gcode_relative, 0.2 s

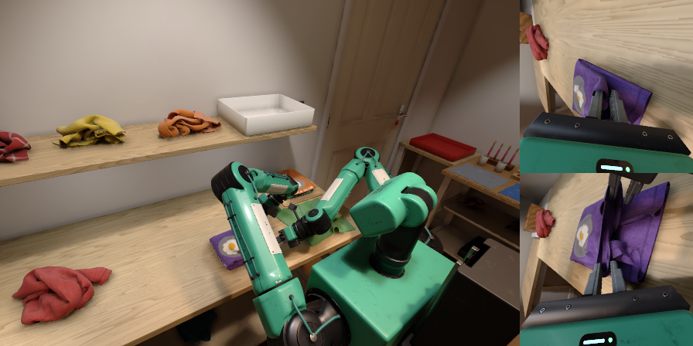R 423 63 41, 44 68 -58, 34 -73 -60, 16. L 548 52 49, 7 74 -67, -7 -67 -74, 14. Base. Camera -108 519 757, 69 -51 -51, -56 -82 7

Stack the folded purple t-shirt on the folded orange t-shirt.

T1 G91 G1 X-4.7 Y-10.0 Z5.8
T2 G91 G1 X-0.3 Y-10.6 Z6.0
